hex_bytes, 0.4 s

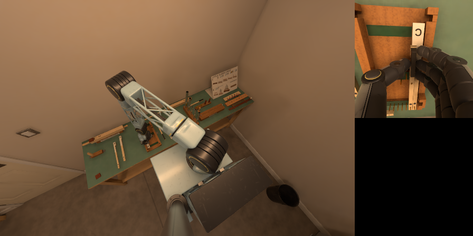R -318 1162 425, -7 100 -3, -88 -8 -47, 10, tips 0 -19 176, 30 14 178, 0 14 178, -30 14 178. Base. Camera 1227, 0 86 51, 100 0 0

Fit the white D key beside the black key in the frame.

7F78077B980D80680FE558007ED801800822800800822800800824800800800800
